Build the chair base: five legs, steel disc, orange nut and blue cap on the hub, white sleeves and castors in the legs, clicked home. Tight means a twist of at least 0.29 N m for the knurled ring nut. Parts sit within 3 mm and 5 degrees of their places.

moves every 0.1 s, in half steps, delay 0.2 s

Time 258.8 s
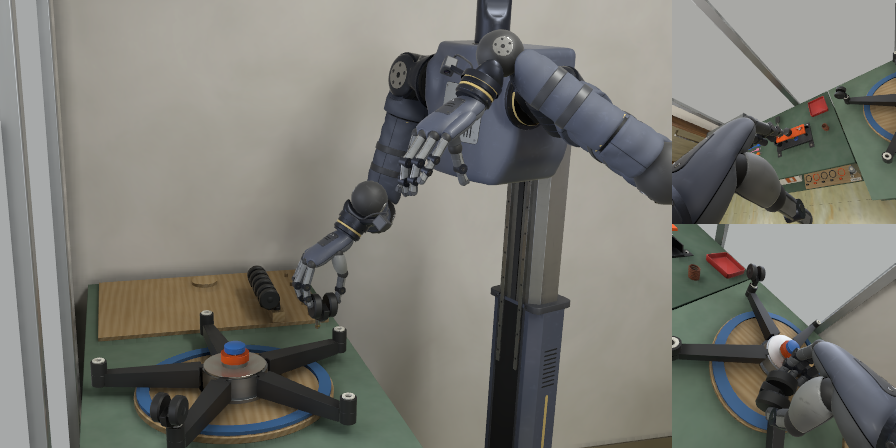C516 R493650648500600497409499458044t515517625i521576625m504576625r487576622l472571609e522629739 L536572574500600500585500552096t515512623i521394624m504394625r487393622l472396602e623565566

R538514382499460498500e487482422
R540516382497460497500e462468422
R537518386496460499500e434452425
R529522404498466500500e431444431
R519526433499478498500e453454449
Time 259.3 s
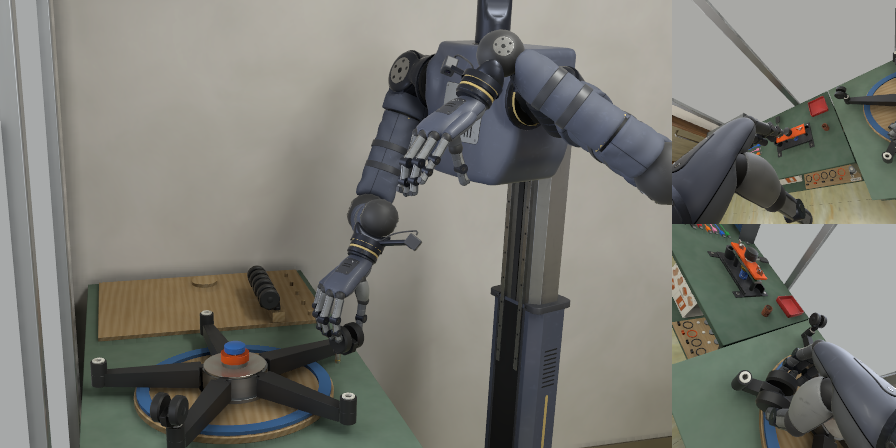C516 R504653619503600496430499429044t515517625i521576625m504576625r487576622l472571609e516624717 L536572574500600500585500552096t515512623i521394624m504394625r487393622l472396602e623566566

R512522462499488498500e475472469
R506512485499494498500e490488489
R500502498
hold
hold
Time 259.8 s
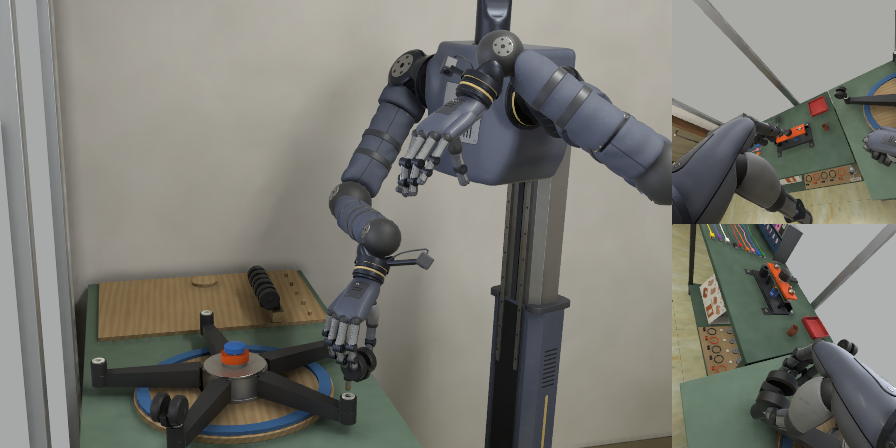C516 R510659602504600497445499416044t515517625i521576625m504576625r487576622l472571609e506614705 L536572574500600500585500552096t515512623i521394624m504394625r487393622l472396602e623566566

hold
R499508498504500499500e494492492
R499516498509498498500t502549479i499471491m500484495r501493499e490486483
R499516498507498498500t503553475i499469490m500482494r501492498e491486487
R500516500t504555473i499467489m501480494l500498500e491490494
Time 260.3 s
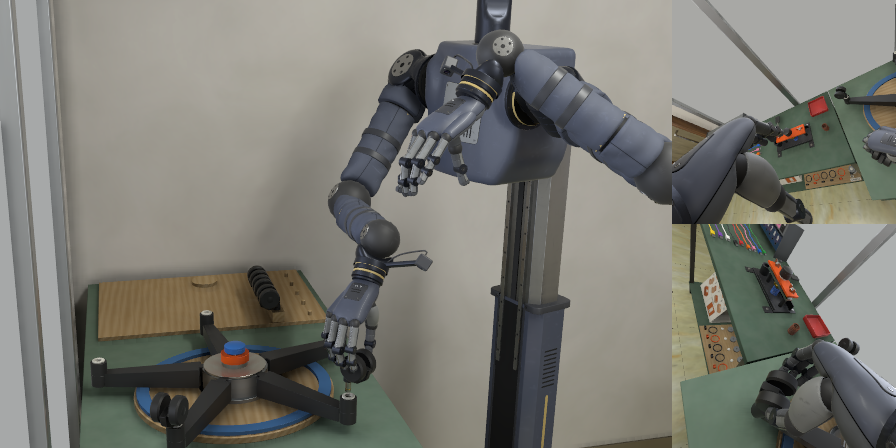C516 R509660602504600499445501416044t515517625i521576625m504576625r487576622l472571609e505613704 L536572574500600500585500552096t515512623i521394624m504394625r487393622l472396602e623565566

R500516500i500466489e493494496
R500520502e492496498
R500522502e494494499
R498520500e495494497
R498512500
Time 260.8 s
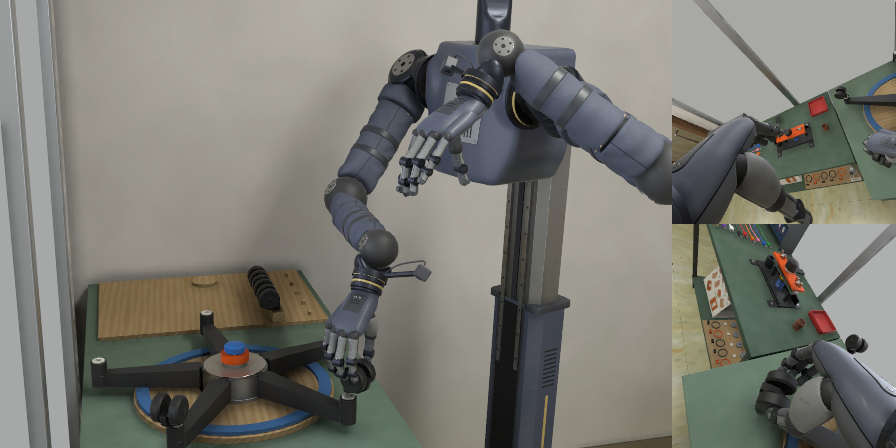C516 R509665602505600501446504416043t514518624i523575626m505576626r488576622l472570609e503611702 L536572574500600500585500552096t515512623i521394624m504394625r487393622l472396602e623566566

Rt508556473i497469490
hold
hold
R500516500500504500500e503500497
R500526500500508500500e504498493
R498534500500510500500e506500491
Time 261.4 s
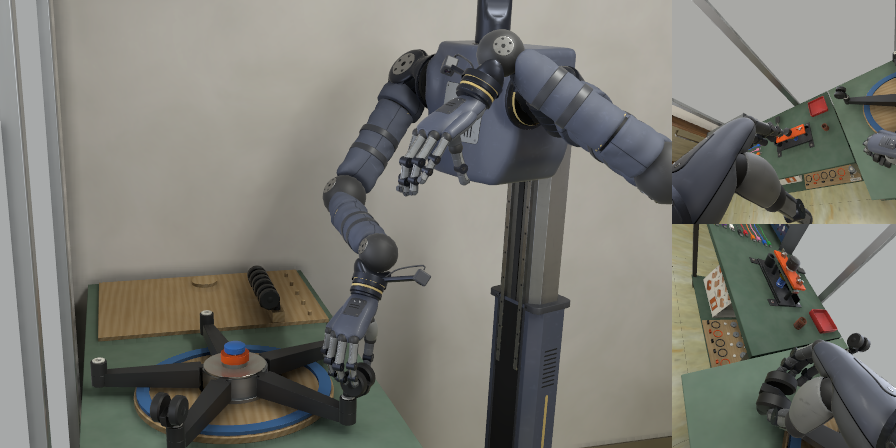C516 R509667602505600500446503416043t513517624i524574626m505576626r488575621l472570609e502610702 L536572574500600500585500552096t515512623i521394624m504394625r487393622l472396602e623566566

R498542501502510500500e508504494
R495540503t509557473i496469489m499481494r500494499e509506498
Re508508502
hold
hold
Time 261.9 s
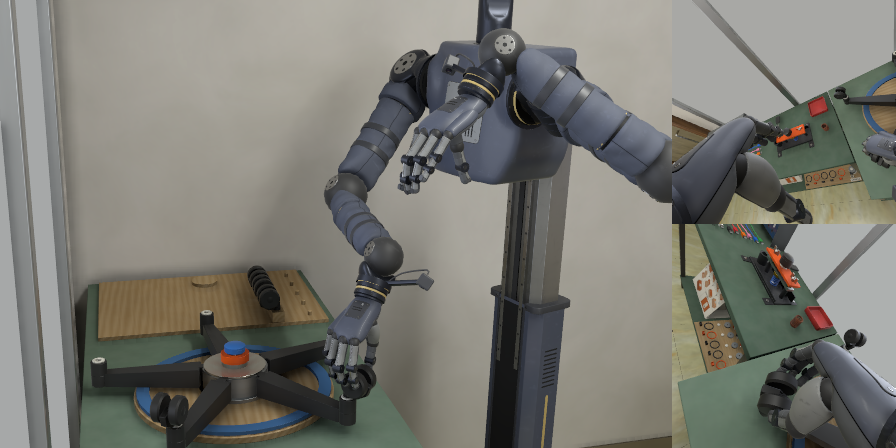C516 R510668602504600499441501419043t511516624i523573626m505575625r487575621l472570609e502608699 L537572575500600500585500552096t515512623i521394624m504394625r487393622l472396602e623566566

R492528506
R492516506e491496504
R492506506e483488502
R493496504e483488502
R495496505e491494502
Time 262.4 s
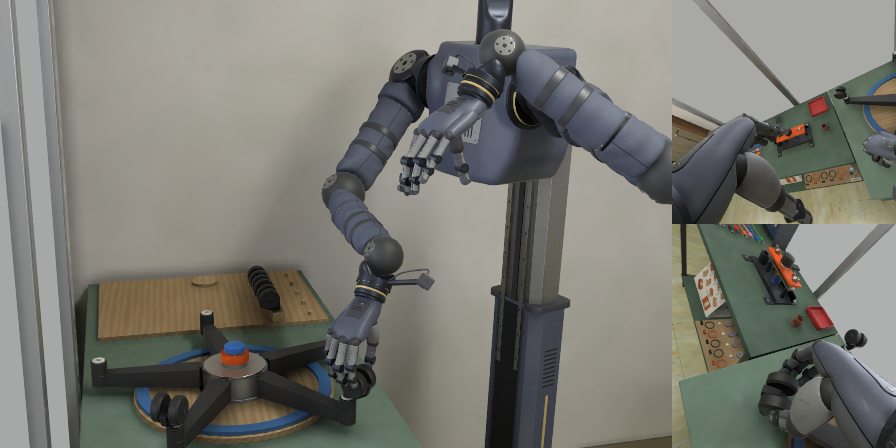C516 R510668602504600500441503419043t510516624i520574625m504575625r486576621l472570609e501608699 L536572574500600500585500552096t515512623i521394624m504394625r487393622l472396602e623566566

hold
hold
hold
R498498501
R498496501
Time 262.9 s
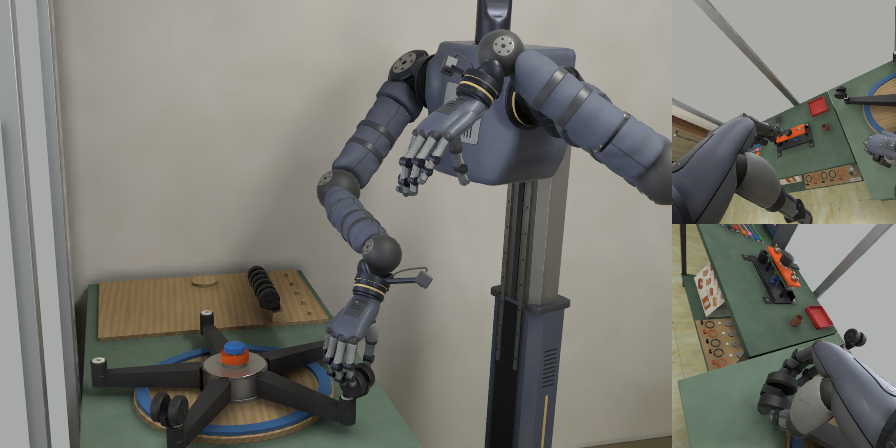C516 R510667602505600500441503419043t510517624i520574625m504576626r486576621l472570609e499606699 L536572574500600500585500552096t515512623i521394624m504394625r487393622l472396602e623566566

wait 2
Rt505532492i500483496m500490497r501497500
Rt500501500i500499500m500499500r500500501
Rt500499500i500501500m500501500r500501500l500502500
R500498502500502500500t500498500i499503500m500503500r500503499l500503500
Rt500498500i499503500m500504500r500504499l500505500
Rt501493499i500507500m500507500r500508500l500512500
Rt503492500i501509500m500508500r501509501l501512500
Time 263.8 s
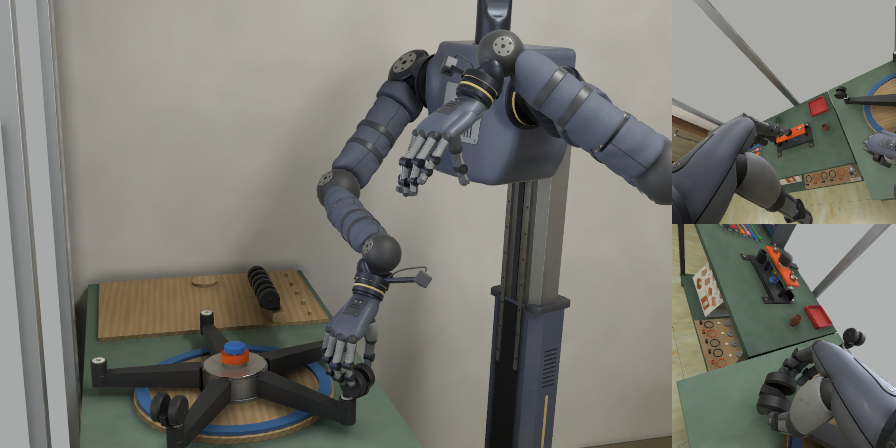C516 R509667602505600500440503420049t510513624i520576626m504578626r486577621l472571609e499606699 L536572574500600500585500552096t515512623i521394624m504394625r487393622l472396602e623566566

Rt504496500i501505500m500504500r501505501
Rt503500500m500500499r501500500l500504500
Rt502502500l500503500
R500490500e492492498
R500472500l500501500e479478495
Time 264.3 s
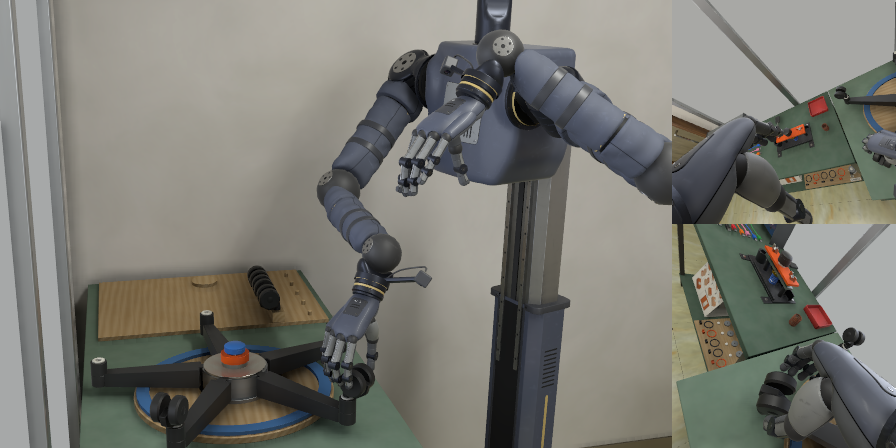C516 R509667602505600500440503420062t514507624i521584626m504585625r487585622l473585609e499606699 L536572574500600500585500552096t515512623i521394624m504394625r487393622l472396602e623566566

R498460501t500501500e472472495
R500460502e478478496
R500470502
hold
hold
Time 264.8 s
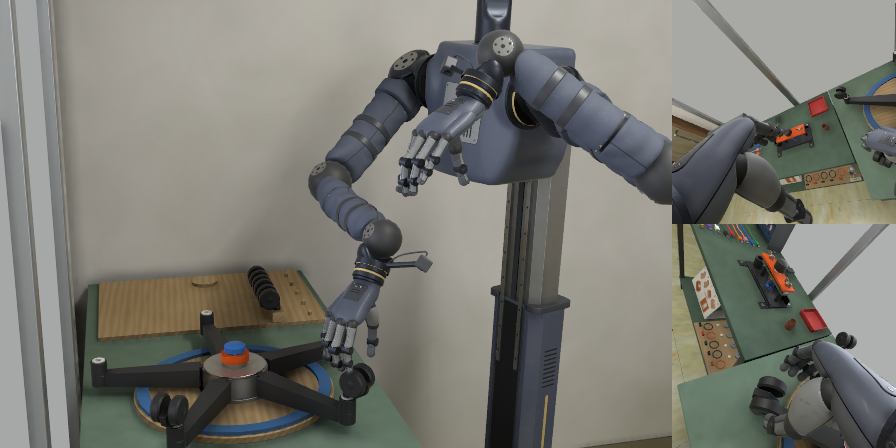C516 R509659602505600500440503420061t515509624i521584626m504584625r487585621l473587609e494601699 L536572574500600500585500552096t515512623i521394624m504394625r487393622l472396602e623565566

hold
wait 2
R502498499e517520504
Re536540511
Re546546514
Re548544512
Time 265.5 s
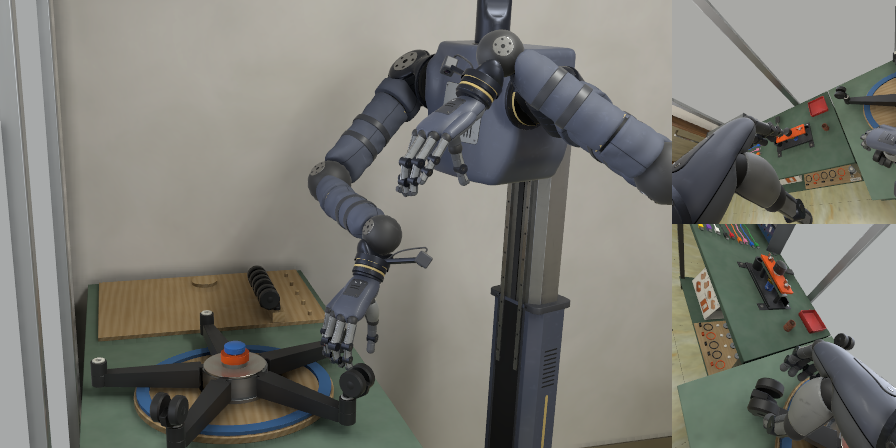C516 R509658602505600500440503420060t515509624i521584626m504584625r487585621l473587609e495602699 L536572574500600500585500552096t515512623i521394624m504394625r487393622l472396602e623566566

Re551540509
Re554536508
Re538524506
R500502502
hold
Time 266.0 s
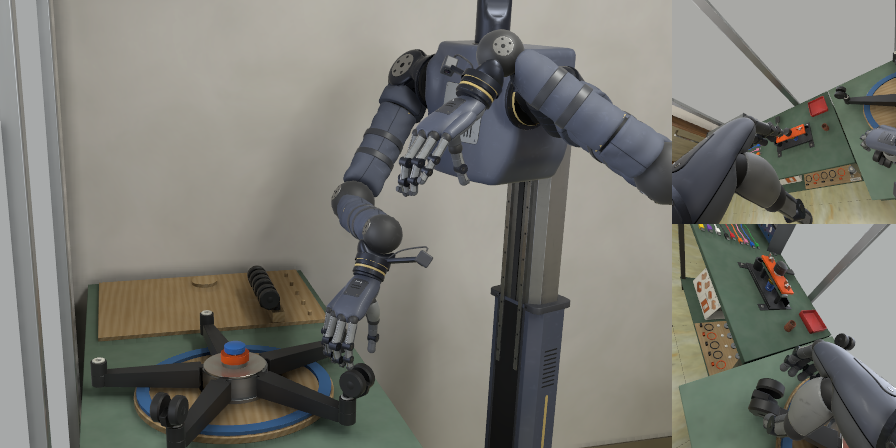C516 R509658602505600500440503420060t515509624i521584626m504584625r487585621l473587609e509614702 L536572574500600500585500552096t515512623i521394624m504394625r487393622l472396602e623566566

hold
hold
R481496518500496500500t500502500i500499499m500499500r500499500l500498500e466492518
R457494539500490500500t501508500i500497500m500498500e428480539
R432496563500486500500t500502500i500499500m500499500l500499500e412476568
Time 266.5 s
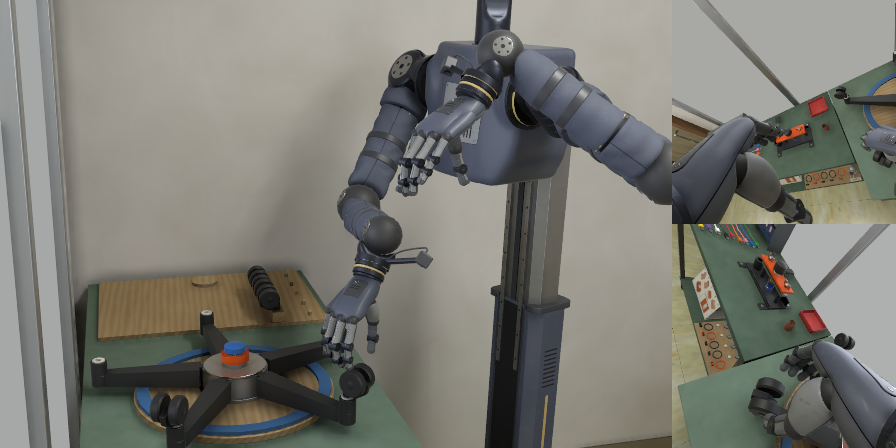C516 R509658602505600500440503420060t515509624i521584626m504584625r487585621l473587609e510615702 L536572574500600500585500552096t515512623i521394624m504394625r487393622l472396602e623566566

R417500584500482500500e420482589
R414502596500480500500e438490604
R417502599500478500500e454490608
R420504601500478500500e458480609
R424506604500478502500e458468609
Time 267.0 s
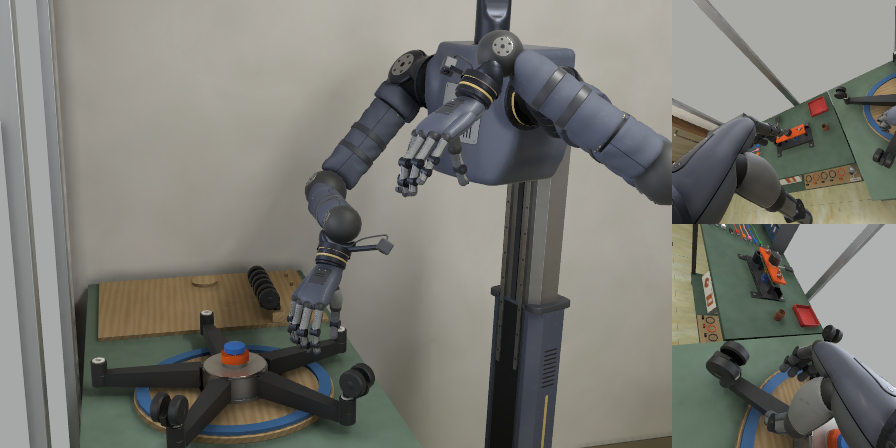C516 R491657620504600501452503412056t515512624i521582625m504583625r487584621l473585609e491611721 L536572574500600500585500552096t515512623i521394624m504394625r487393622l472396602e623566566

R427504607500476502500
R433506611500476500500
R440506615500478500500
R446506616500478500500
R453506620500476500500
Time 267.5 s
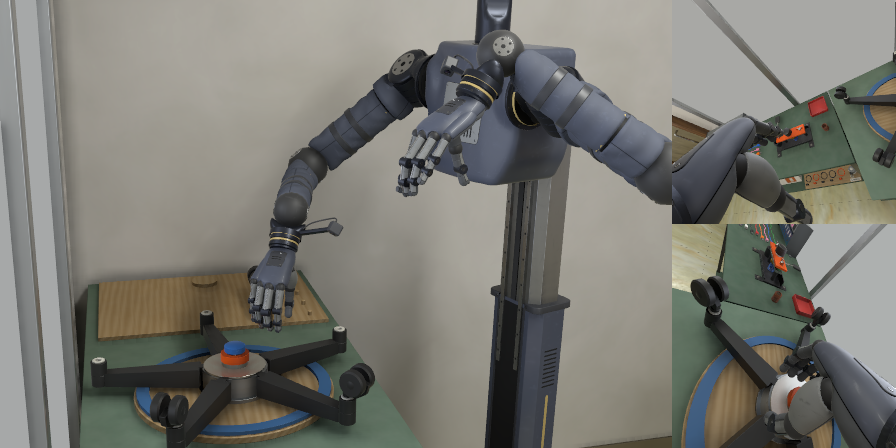C516 R470659648503600501472502404056t515511624i521583625m504583625r487584621l473585609e480602751 L536572574500600500585500552096t515512623i521394624m504394625r487393622l472396602e623566566

R461508622500476500500
R468508624500476500500
R476508626500476500500
R486510628500478502500
R494510629500478502500
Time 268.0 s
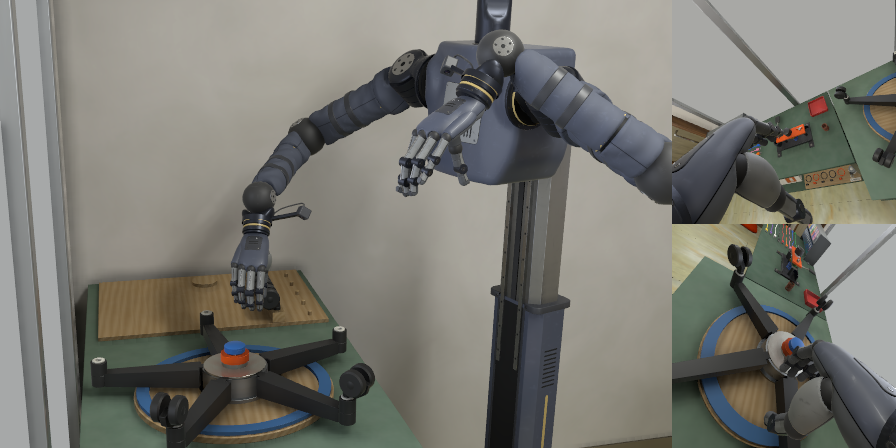C516 R457661681502600501493501400056t515511624i521583625m504583625r487584621l473585609e479588776 L536572574500600500585500552096t515512623i521394624m504394625r487393622l472396602e623566566

R500508628500478500500
R509510628500478500500
R516512624500478500500
R520512617500480500500
R518510591500484500500
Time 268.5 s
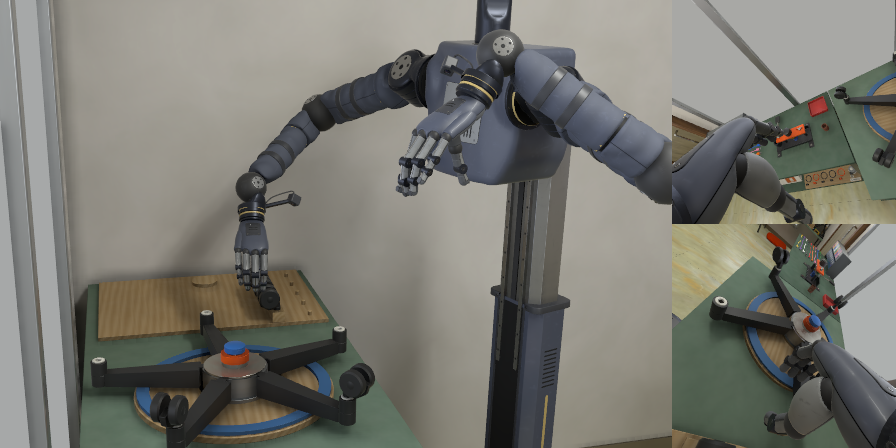C516 R455663716500600500514500401056t515511624i521583625m504583625r487584621l473585609e488576796 L536572574500600500585500552096t515512623i521394624m504394625r487393622l472396602e623566566

R516508560500490500500
R509506529500494500500
hold
hold
hold
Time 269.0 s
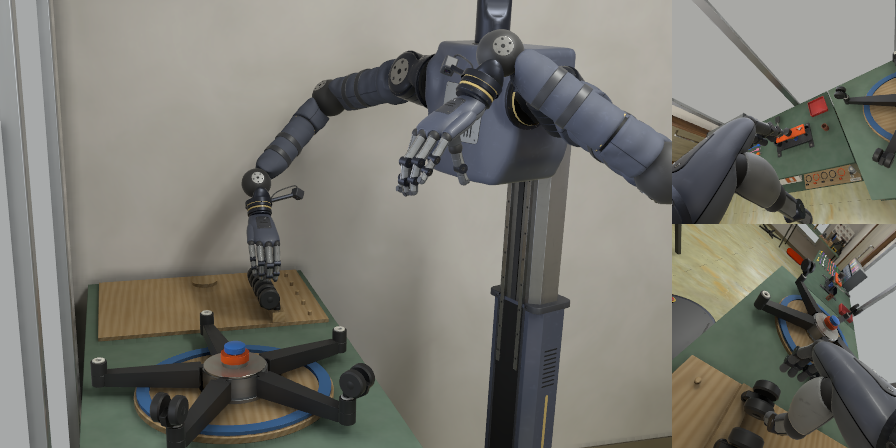C516 R459665737500600500526500403056t515511624i521583625m504583625r487584621l473585609e493569803 L536572574500600500585500552096t515512623i521394624m504394625r487393622l472396602e623566566

hold
hold
R502502500
hold
hold
hold
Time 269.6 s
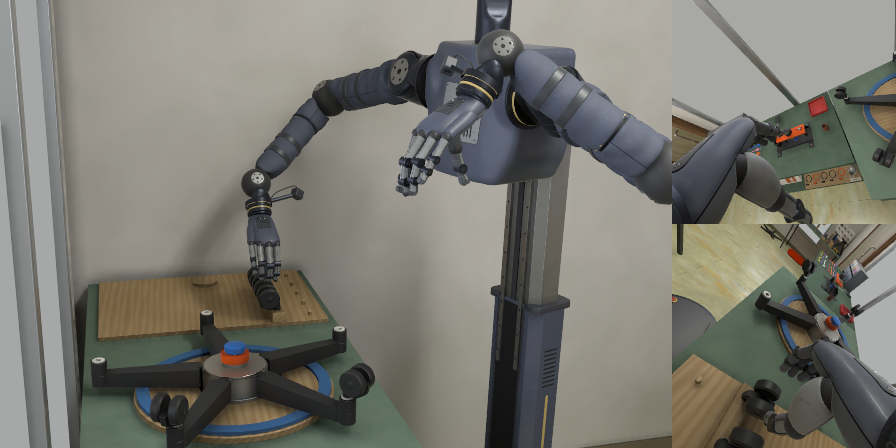C516 R459666737500600500526500404056t515511624i521583625m504583625r487584621l473585609e493569803 L536572574500600500585500552096t515512623i521394624m504394625r487393622l472396602e623566566

R500518500
R500536500
R500546500
R498544500e494528484
R500536500500502500500
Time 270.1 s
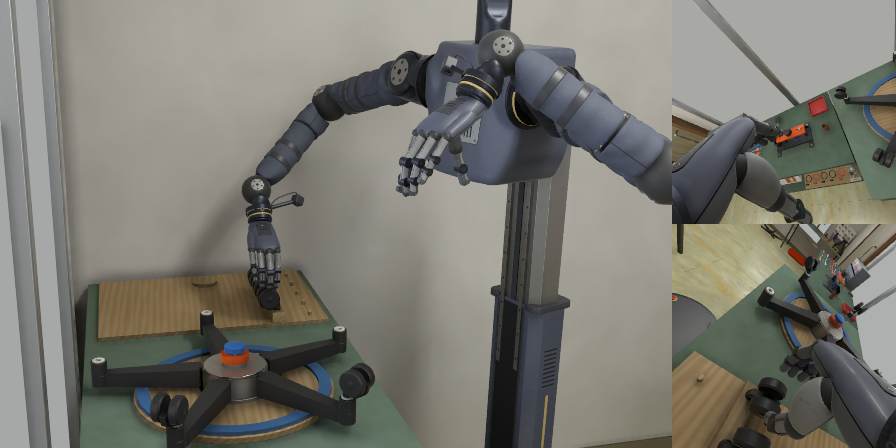C516 R459671737500600500526500404056t515511624i521583625m504583625r487584621l473585609e493572802 L536572574500600500585500552096t515512623i521394624m504394625r487393622l472396602e623566566

R500522500
R502512500500500500500
hold
hold
hold
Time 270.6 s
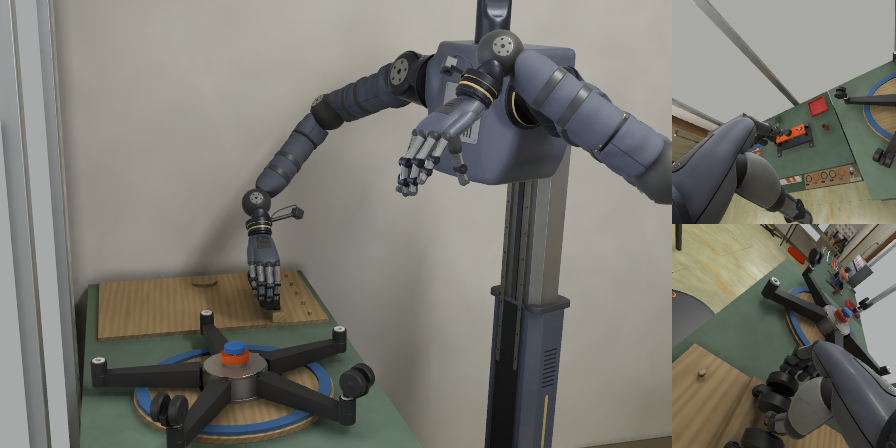C516 R459678737500600500526500403056t515511624i521583625m504583625r487584621l473585609e492577799 L536572574500600500585500552096t515512623i521394624m504394625r487393622l472396602e623565566

hold
hold
R498498500
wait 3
Rt500505500i500495500m500495500r500495500l500495500
hold
Ri500495500m500495500r500495500l500495500
Rt500504500i500495500m500495500r500495500l500495500
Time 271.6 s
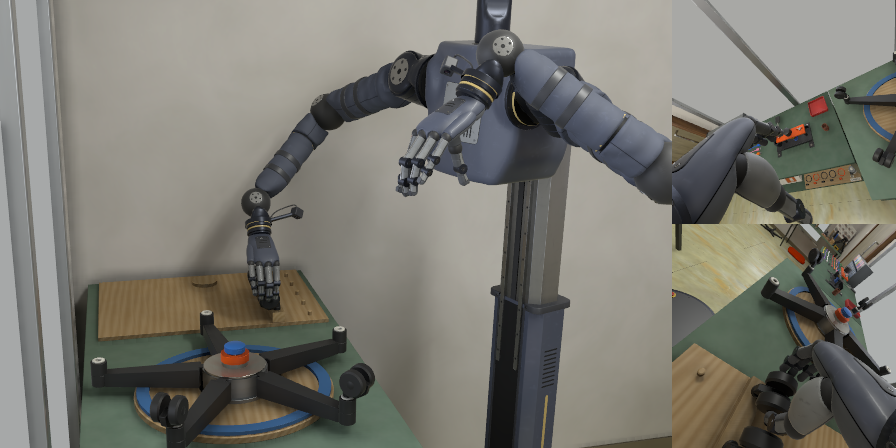C516 R458678737500600500526500403056t515512624i521582625m504583625r487584621l473585609e492577799 L536572574500600500585500552096t515512623i521394624m504394625r487393622l472396602e623565566

Rt500499500i500499500r500495500l500495500
Rt500507500i500497500m500499500r500495500
Rt501522496i500491498m500497499r500497500
Rt502535491i500484496m500494498r500497500
R500488502t502536490i500482496m500492498r501495499
